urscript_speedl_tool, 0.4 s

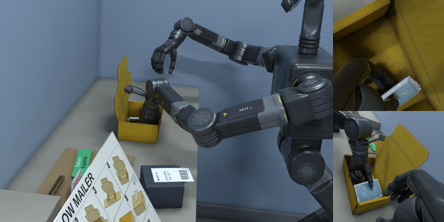R 36 479 1665, 0 97 -24, -71 -17 -68, 39, tips 15 20 125, 21 74 125, 4 74 125, -12 75 121, -28 77 109. L -51 647 1520, -19 45 87, 6 -88 47, 10, tips 16 -32 125, 25 -57 126, 7 -58 125, -10 -43 56, -22 -42 51. Base. Camera 1502, 3 37 93, 100 -8 0

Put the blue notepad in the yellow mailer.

speedl(in_tool([0.000, 0.000, 0.000, 0.00, 0.00, 0.00]), a=5) # right
rq_move(150) # right
set_thumb([0.000, 0.000, 0.000]) # right
set_index([0.000, 0.000, 0.000]) # right
set_middle([0.000, 0.000, 0.000]) # right
set_ring([0.000, 0.000, 0.000]) # right
set_little([0.000, 0.000, 0.000]) # right
speedl(in_tool([0.000, 0.000, 0.000, 0.00, 0.00, 0.00]), a=5) # left
rq_move(208) # left
set_thumb([-0.003, -0.001, -0.003]) # left
set_index([-0.003, -0.006, -0.003]) # left
set_middle([-0.003, -0.008, -0.001]) # left
set_ring([0.000, 0.010, 0.016]) # left
set_little([0.002, 0.008, 0.018]) # left
set_base([0.000, 0.000, 0.000])
